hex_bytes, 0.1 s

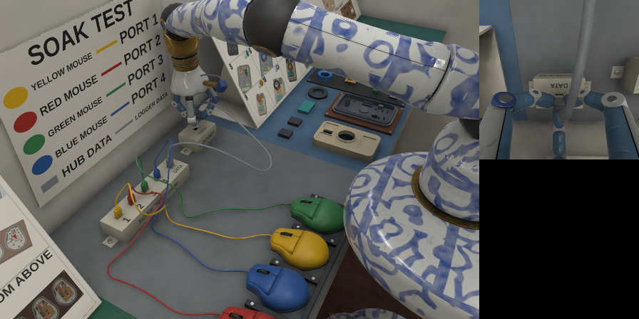R -106 615 872, 9 100 -2, -86 7 -50, 10, tips 0 -15 132, 13 8 132, -8 4 128. Base. Camera 675, 0 65 76, 100 0 0

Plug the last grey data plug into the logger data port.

80080080080280E7FCFFF8007F980D80D80680D7F480680B800800800
